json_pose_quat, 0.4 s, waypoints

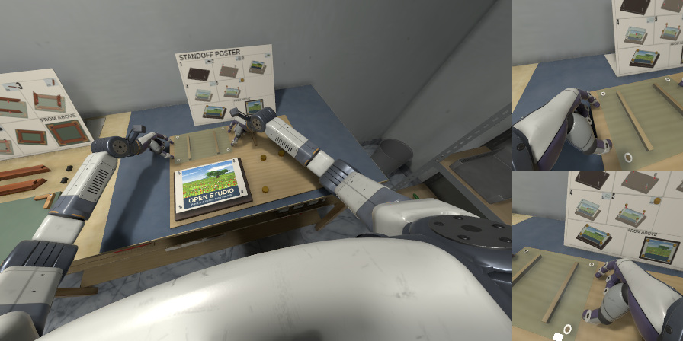R 687 -57 26, 1 55 -84, 100 -6 -3, 42, tips 15 5 125, 21 88 126, 6 35 72, -9 35 64, -20 35 59. L 682 212 27, 1 -54 -84, -100 -7 3, 42, tips 14 -5 124, 21 -88 125, 5 -36 72, -9 -34 63, -20 -35 59. Base. Head -15 56. Camera 119 -18 584, 54 -14 -83, -26 -97 0
{"right": {"position": [0.687, -0.057, 0.026], "rotation": [0.205, -0.700, -0.656, -0.197], "gripper": 0.042, "thumb": [0.015, 0.005, 0.125], "index": [0.021, 0.088, 0.126], "middle": [0.006, 0.035, 0.072], "ring": [-0.009, 0.035, 0.064], "little": [-0.020, 0.035, 0.059]}, "left": {"position": [0.682, 0.212, 0.027], "rotation": [0.204, 0.705, -0.650, 0.197], "gripper": 0.042, "thumb": [0.014, -0.005, 0.124], "index": [0.021, -0.088, 0.125], "middle": [0.005, -0.036, 0.072], "ring": [-0.009, -0.034, 0.063], "little": [-0.020, -0.035, 0.059]}, "base": [0.000, 0.000, 0.000], "head": [-0.262, 0.979]}

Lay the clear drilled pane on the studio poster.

{"right": {"position": [0.686, -0.050, 0.026], "gripper": 0.041, "thumb": [0.015, 0.006, 0.125], "index": [0.021, 0.089, 0.125], "middle": [0.006, 0.036, 0.071], "ring": [-0.009, 0.035, 0.063], "little": [-0.020, 0.036, 0.059]}, "left": {"position": [0.682, 0.204, 0.026], "thumb": [0.016, -0.005, 0.125], "index": [0.021, -0.088, 0.126], "ring": [-0.009, -0.034, 0.064]}}
